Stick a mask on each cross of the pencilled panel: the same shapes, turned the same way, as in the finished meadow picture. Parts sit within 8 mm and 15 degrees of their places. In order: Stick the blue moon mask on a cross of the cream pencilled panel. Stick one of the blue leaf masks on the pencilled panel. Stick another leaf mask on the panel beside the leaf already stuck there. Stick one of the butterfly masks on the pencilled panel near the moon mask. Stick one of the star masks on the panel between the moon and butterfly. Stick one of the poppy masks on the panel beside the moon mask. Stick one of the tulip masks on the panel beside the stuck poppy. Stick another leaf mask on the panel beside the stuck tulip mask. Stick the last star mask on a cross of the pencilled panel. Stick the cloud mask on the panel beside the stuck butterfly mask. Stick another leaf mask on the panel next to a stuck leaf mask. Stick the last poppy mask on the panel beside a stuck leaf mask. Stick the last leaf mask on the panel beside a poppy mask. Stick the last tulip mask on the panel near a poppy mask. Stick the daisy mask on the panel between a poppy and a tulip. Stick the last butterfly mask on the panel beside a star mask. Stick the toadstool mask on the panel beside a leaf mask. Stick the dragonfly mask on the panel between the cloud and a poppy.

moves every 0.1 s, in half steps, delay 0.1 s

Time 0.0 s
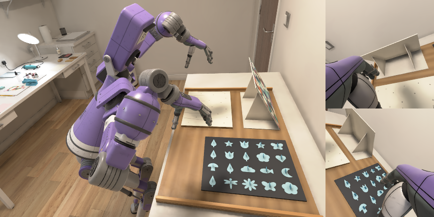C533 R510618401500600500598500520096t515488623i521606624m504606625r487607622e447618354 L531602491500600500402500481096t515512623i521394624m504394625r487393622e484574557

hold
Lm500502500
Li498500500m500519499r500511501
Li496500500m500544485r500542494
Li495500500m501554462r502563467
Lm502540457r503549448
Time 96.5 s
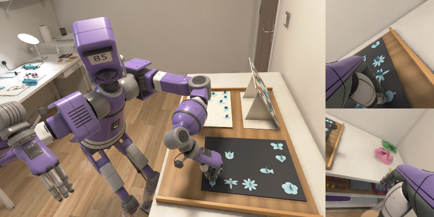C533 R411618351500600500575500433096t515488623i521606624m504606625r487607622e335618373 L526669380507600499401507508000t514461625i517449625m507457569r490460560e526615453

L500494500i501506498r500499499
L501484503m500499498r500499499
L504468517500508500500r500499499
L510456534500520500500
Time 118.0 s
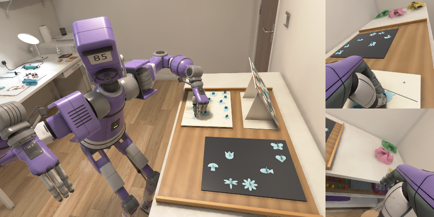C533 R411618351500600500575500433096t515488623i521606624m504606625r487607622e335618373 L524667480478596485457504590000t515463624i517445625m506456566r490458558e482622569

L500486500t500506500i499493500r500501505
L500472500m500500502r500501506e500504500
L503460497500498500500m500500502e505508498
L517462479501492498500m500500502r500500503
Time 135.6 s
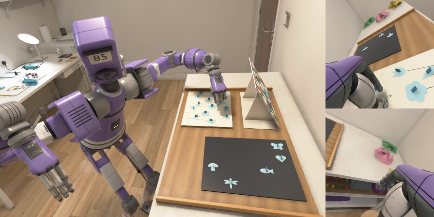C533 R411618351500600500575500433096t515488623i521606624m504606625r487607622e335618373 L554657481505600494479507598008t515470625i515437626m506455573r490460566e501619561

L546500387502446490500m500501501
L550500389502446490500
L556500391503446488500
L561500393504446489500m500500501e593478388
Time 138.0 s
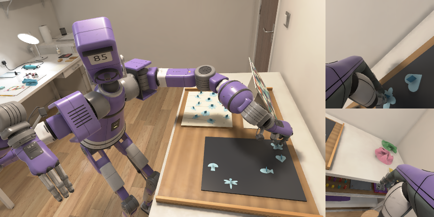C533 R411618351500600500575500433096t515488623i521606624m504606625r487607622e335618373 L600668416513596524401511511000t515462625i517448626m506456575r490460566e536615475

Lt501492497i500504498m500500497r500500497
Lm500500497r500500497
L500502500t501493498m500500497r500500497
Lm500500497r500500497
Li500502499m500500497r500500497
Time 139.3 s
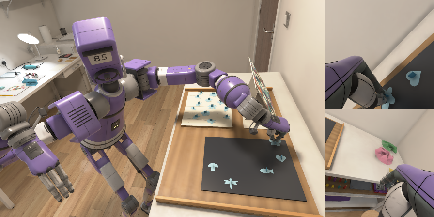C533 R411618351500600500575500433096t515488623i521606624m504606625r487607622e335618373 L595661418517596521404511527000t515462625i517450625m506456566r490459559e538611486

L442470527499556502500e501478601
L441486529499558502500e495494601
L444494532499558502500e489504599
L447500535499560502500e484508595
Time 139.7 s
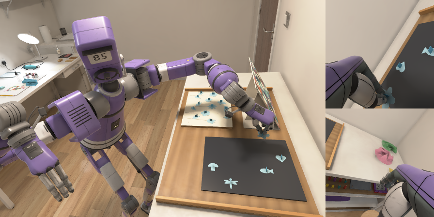C533 R411618351500600500575500433096t515488623i521606624m504606625r487607622e335618373 L583657424525596513424511564000t515462625i517450625m506456566r490459559e537609508

L449500536499560502500
L453500537499558502500
L456500541499558502500
L460500542499558502500
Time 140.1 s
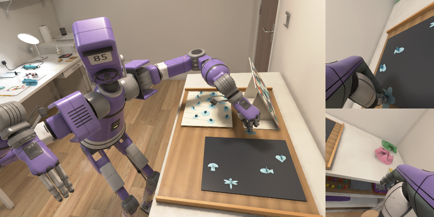C533 R411618351500600500575500433096t515488623i521606624m504606625r487607622e335618373 L574657431528596503453511588000t515462625i517450625m506456566r490459559e533610522

L460500547499560502500
L462500547499558502500
L465500551500558500500
L469500552500560500500
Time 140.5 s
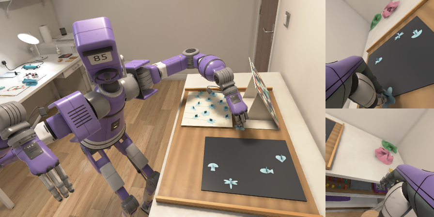C533 R411618351500600500575500433096t515488623i521606624m504606625r487607622e335618373 L565657441526596490499511599000t515462625i517450625m506456566r490459559e525613538

L472500556501560503500
L474500556499558502500
L475502559499560502500
L479502558501558503500
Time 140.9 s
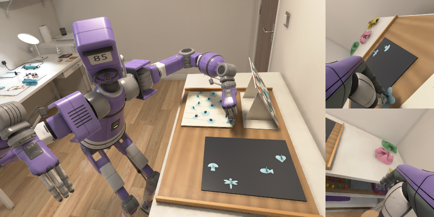C533 R411618351500600500575500433096t515488623i521606624m504606625r487607622e335618373 L559657452520596481536511593000t515462625i517450625m506456566r490459559e522615543

L484500552501550503500
L488498542499540502500
L495498524500522500500
L498500510502508501500
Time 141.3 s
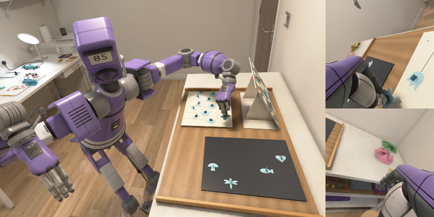C533 R411618351500600500575500433096t515488623i521606624m504606625r487607622e335618373 L556657461513596475564511576000t515462625i517450625m506456566r490459559e520615544

hold
hold
L500524496502498501500
L499546491500494500500
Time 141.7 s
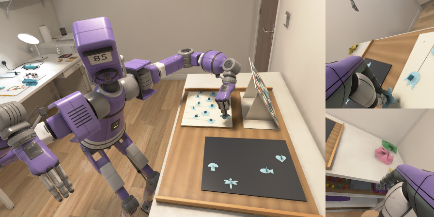C533 R411618351500600500575500433096t515488623i521606624m504606625r487607622e335618373 L555659462512596476565510575000t515462625i517450625m506456566r490459559e521615544

L500548494
L500536500
L500524500
L500518500
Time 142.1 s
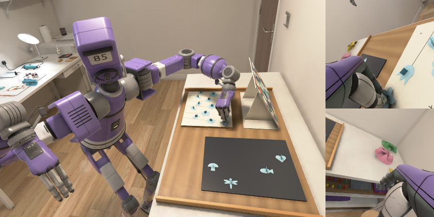C533 R411618351500600500575500433096t515488623i521606624m504606625r487607622e335618373 L555667461513596476564511576000t515462625i517450625m506456566r490459559e521616544

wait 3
L500504500t501496499i500501500
L500502500t500501500i500499500
hold
Lt500502500i500498500
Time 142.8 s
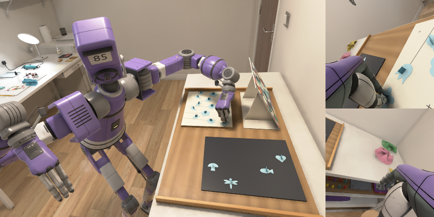C533 R411618351500600500575500433096t515488623i521606624m504606625r487607622e335618373 L555667461513596476564511576000t514464625i517450625m506456566r490459559e521616544

Lt500502500i499497501
L502500501t500502500i499496501
L502494501t501507500i498486501m500500503r500501503
L500486500t501509499i497480500m500500505r500501505
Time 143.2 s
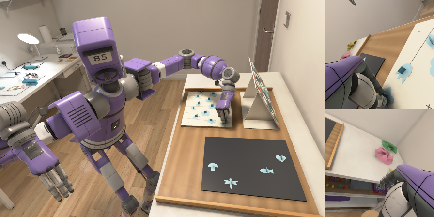C533 R411618351500600500575500433096t515488623i521606624m504606625r487607622e335618373 L555667461513596476564511576000t514466625i517448626m506456566r490459559e521616544

L500470500t501505500i499489499m500500506r500501505
L499458497502498501500t501501500i500498499m500501504r500500504
L494464487503488503500t500497500m500500502
L489478474504476506500t500497500m500500502r500500502
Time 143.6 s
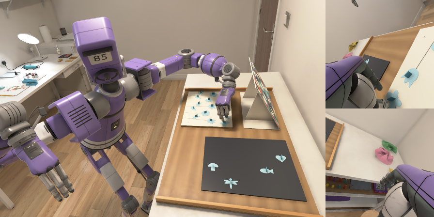C533 R411618351500600500575500433096t515488623i521606624m504606625r487607622e335618373 L555660460513597478561510579010t515471624i515436625m506457573r490460565e521615544

L486482460504462506500
L482484452505454509500i500501500
L480490447506448511500
L480496447506448511500e511492489
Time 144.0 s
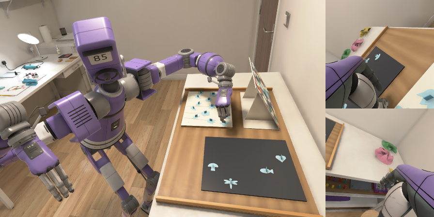C533 R411618351500600500575500433096t515488623i521606624m504606625r487607622e335618373 L552657452513598485537510592007t515469624i515437625m507457574r490460566e521615544

L481498445504446512500
L480500447501446513500
L479502449501448513500
L479500449499448513500
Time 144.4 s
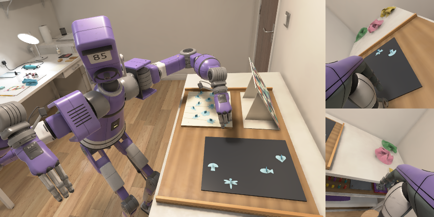C533 R411618351500600500575500433096t515488623i521606624m504606625r487607622e335617373 L547657439507599493493508599007t515469625i515437625m507457574r490460566e525614539

L481500450497448512500
L481500450497446512500
L483500450497446512500
L481500450496446511500
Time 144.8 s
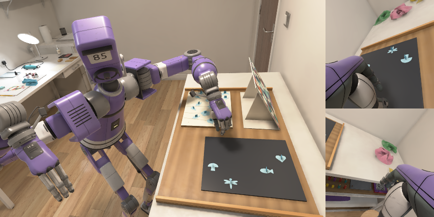C533 R411618351500600500575500433096t515488623i521606624m504606625r487607622e335617373 L542657429501600493455507589007t515469625i515437625m507457574r490460566e530613529

L481500450494448510500
L480500451492448510500
Re498500499 L480500451492446510500e523460425
L479500451492448510500e520456417
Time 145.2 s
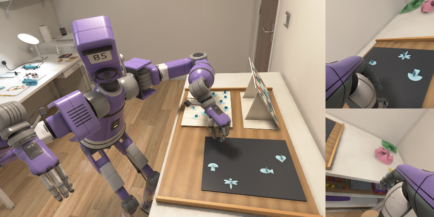C533 R411618351500600499575500433096t515488623i521606624m504606625r487607622e335617373 L538657419498599488428506569007t515469624i515437625m507457574r490460566e534614519

L480498451491446507500e516476416
L478504453491448507500
L479502451487448506500
L480506453487450506500
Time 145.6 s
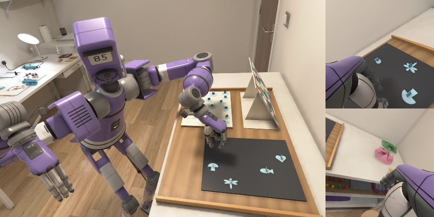C533 R411618351500600499575500433096t515488623i521606624m504606625r487607622e336618373 L534657408498598480407505536007t515469624i515437625m507457574r490460566e538608500

L481508460490458503500
L486508471493468502500
L492506486497482501500
L498502495e498492488
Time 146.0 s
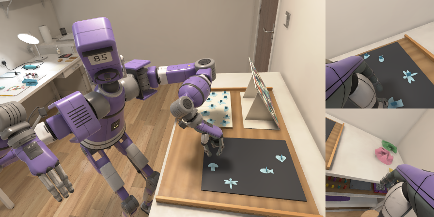C533 R411618351500600500575500433096t515488623i521606624m504606625r487607622e336618373 L530659400502596474400504507007t515469624i515437625m507457574r490460566e537609483

hold
hold
hold
hold
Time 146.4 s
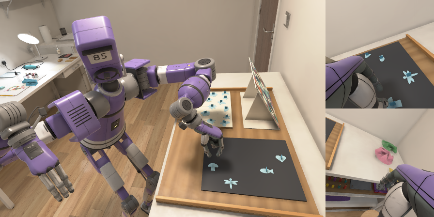C533 R411618351500600500575500433096t515488623i521606624m504606625r487607622e335618373 L530659400502596474400504507007t515469624i515437625m507457574r490460566e537608482

hold
L498498499
hold
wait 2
L498524493t500495500i500504500
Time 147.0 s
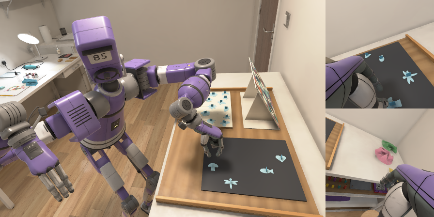C533 R411618351500600500575500433096t515488623i521606624m504606625r487607622e335617373 L530659400502596474400504507007t515469624i515437625m507457574r490460566e537608482

L498546488497500501500
L499550487t500495500i500505500
L499536491t500495500i501505500
L498522495t500495500i501505500
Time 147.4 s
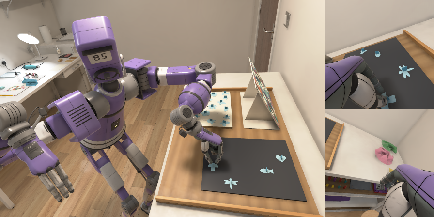C533 R411618351500600500575500433096t515488623i521606624m504606625r487607622e335617373 L530667398502596473400504507000t515464625i516442625m507457574r490460566e537613480

L499512497t500495500i501505500
Lt500501500i500505500
Lt500496499i500502499r500500499
Lt501493497i501504497m500500497r500500497
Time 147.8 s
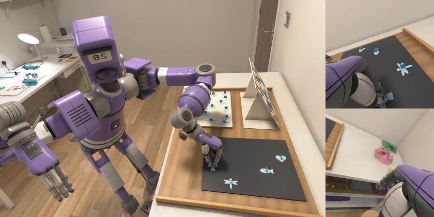C533 R411618351500600500575500433096t515488623i521606624m504606625r487607622e335617373 L529669397502596473400504507000t515462625i516447626m506457574r490460566e537614479

Lt501493498i501503498
Lt501492498i501506498m500500497r500500497
Lm500500497r500500497
Lt500494499i501508498m500500497
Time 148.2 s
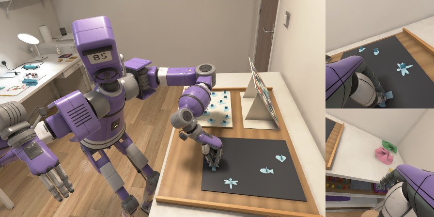C533 R411618351500600500575500433096t515488623i521606624m504606625r487607622e335617373 L530669397502596473400504507000t515459624i517447626m507456571r490460562e537614479

L498498499i501508497m500500497r500499498
L498494499m500500497r500499498
L502484501t501493498i501507498m500499498
L511466511500504500500r500499498
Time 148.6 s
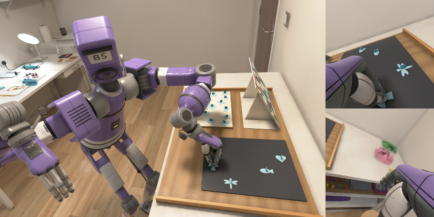C533 R411618351500600500575500433096t515488623i521606624m504606625r487607622e335617373 L529668397502596473400504507000t515459625i516448626m507456567r490459560e537614479

L521452528500512500500i501508497m500500499e506470550
L536450557500526500500e507468602
L542460585502538501500
L536474600500548500500
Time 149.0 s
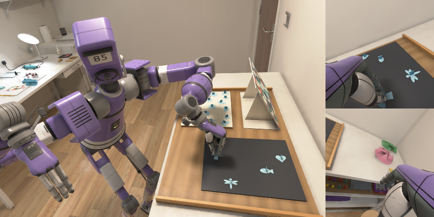C533 R411618350500600500575500433096t515488623i521606624m504606625r487607622e335618373 L535658406498596473402504520000t515459625i516448626m507456566r490458558e538609491

L518494602499554502500
L499500594499556502500
L488500592500558500500
L478500588500556500500
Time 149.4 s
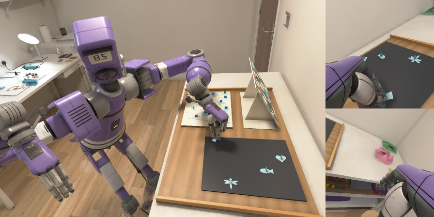C533 R411618351500600500575500433096t515488623i521606624m504606625r487607622e335618373 L537657429487596476421504561000t515459625i516448626m507456566r490458558e529612532

L472500588500558500500
L465502583499556502500
L460502579501556503500
L454500579502558501500e439514556
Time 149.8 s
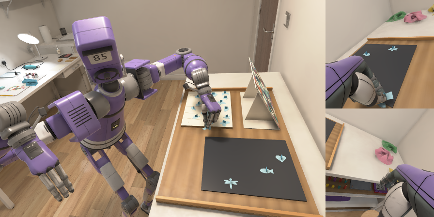C533 R411618351500600500575500433096t515488623i521606624m504606625r487607622e335618373 L531657446479596482448505585000t515459625i516448626m507456566r490458558e518615547

L449500575500558500500e444516545
L445502575501558503500e452516535
L446502571501556503500e459516529
L452500561501546503500
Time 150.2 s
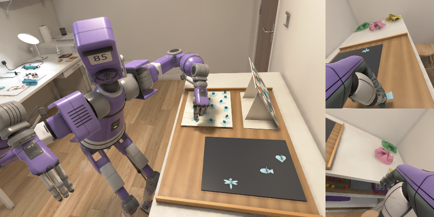C533 R411618351500600500575500433096t515488623i521606624m504606625r487607622e335618373 L518657464475596493491505599000t515459625i516448626m507456566r490458558e503619560

L461500545501536503500
L478500524504522501500
hold
L499500502
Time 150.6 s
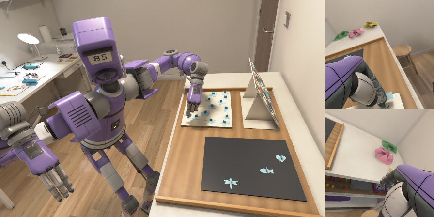C533 R411618351500600500575500433096t515488623i521606624m504606625r487607622e335618373 L513657471474596498508505600000t515459625i516448626m507456566r490458558e500620562

hold
hold
hold
L501526503500496500500
L501548503500492500500
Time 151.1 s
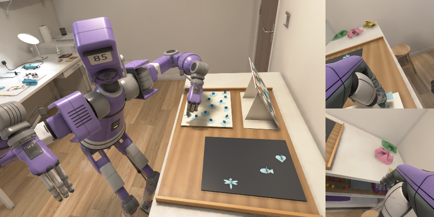C533 R411618351500600500575500433096t515488623i521606624m504606625r487607622e335618373 L513657471473596498508504600000t515459625i516448626m507456566r490458558e500620562

L499548502
L500536500500498500500
L500526500
L500516500
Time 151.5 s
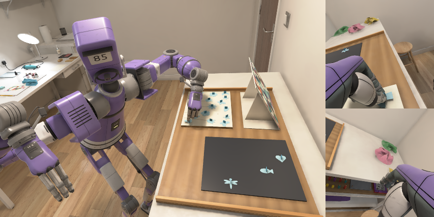C533 R411618351500600500575500433096t515488623i521606624m504606625r487607622e335618373 L513667471473596497505504600000t515459625i516448626m507456566r490458558e498619563

L500508500
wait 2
L500500500t501496499i501503499
Lt500499500i500499500
L500500500t500501500
Lt500502500i500499500
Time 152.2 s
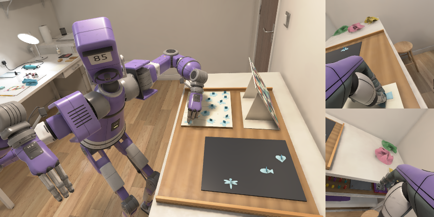C533 R411618351500600500575500433096t515488623i521606624m504606625r487607622e335618373 L513668471473596497505504600000t515460625i517446626m507456566r490458558e498619563

Lt500502500i500498500
L500498500t500503500i499497500
L500494500t500508500i499492500m500500502r500501503
L500486500m500499504r500501505
L500472500t500505499m500500504r500501506
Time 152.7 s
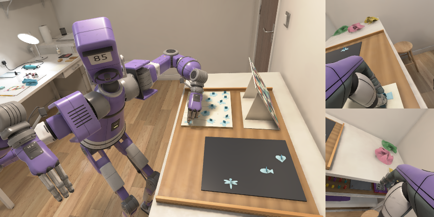C533 R411618351500600500575500433096t515488623i521606624m504606625r487607622e335618373 L513667471473596497505504600002t515466625i516441626m507456567r490459560e498619563

L503460497500498500500m500499504e500508500
L517462483499490497500m500500502r500500503
L536468463498478493500m500500502
L555480436501464487500
